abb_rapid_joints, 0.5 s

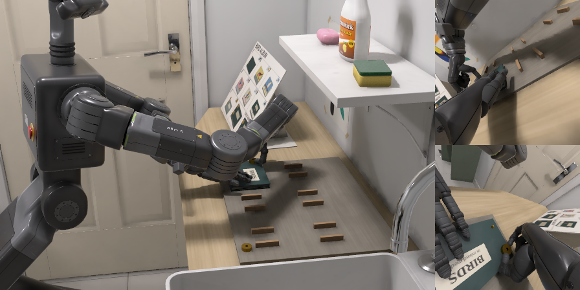R joints 74 26 -64 67 100 -81 -69, 548 -97 805, 0 -1 -100, -22 97 -1, 9, tips 18 30 107, 18 63 108, 6 45 63, -10 43 56, -22 41 51. L joints 65 -7 -94 100 9 -97 89, 384 -179 768, 21 -4 -98, -95 20 -22, 30, tips 56 -104 74, 27 -143 97, 4 -154 101, -18 -144 98, -40 -123 85. Torso joints 215. Base. Camera -217 -1504 1560, 38 83 -40, 90 -43 -3
T_ROB_R: MoveAbsJ [74.4,26.1,-64.5,66.5,99.6,-81.4,-69.1], vmax, fine, tool0;
T_ROB_R: g_MoveTo 9.4;
T_ROB_R: Set_thumb [18.2,29.8,106.6];
T_ROB_R: Set_index [17.7,63.0,107.8];
T_ROB_R: Set_middle [6.3,45.4,62.7];
T_ROB_R: Set_ring [-10.3,42.8,55.8];
T_ROB_R: Set_little [-21.9,41.3,51.0];
T_ROB_L: MoveAbsJ [65.0,-7.5,-94.2,99.8,9.1,-97.3,89.1], vmax, fine, tool0;
T_ROB_L: g_MoveTo 29.6;
T_ROB_L: Set_thumb [56.0,-104.0,74.0];
T_ROB_L: Set_index [26.6,-143.4,96.6];
T_ROB_L: Set_middle [4.3,-153.9,101.2];
T_ROB_L: Set_ring [-17.7,-144.2,97.8];
T_ROB_L: Set_little [-39.9,-122.7,85.3];
Set_torso [214.6];
Set_base [0.0,0.0,0.0];

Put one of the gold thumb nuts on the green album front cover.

T_ROB_R: MoveAbsJ [68.7,38.3,-66.5,96.2,64.6,-60.5,7.2], vmax, fine, tool0;
T_ROB_R: g_MoveTo 0.0;
T_ROB_R: Set_thumb [20.1,52.7,94.4];
T_ROB_R: Set_index [22.7,41.0,93.8];
T_ROB_R: Set_middle [6.3,45.5,62.7];
T_ROB_R: Set_ring [-10.6,42.2,56.3];
T_ROB_R: Set_little [-21.5,41.3,51.0];
T_ROB_L: MoveAbsJ [64.4,-7.2,-93.1,98.8,12.2,-96.4,88.0], vmax, fine, tool0;
T_ROB_L: g_MoveTo 14.5;
T_ROB_L: Set_thumb [56.0,-103.4,74.4];
T_ROB_L: Set_index [26.6,-142.2,98.7];
T_ROB_L: Set_middle [4.3,-132.8,120.2];
T_ROB_L: Set_ring [-17.4,-141.7,101.0];
T_ROB_L: Set_little [-40.0,-122.4,85.8];
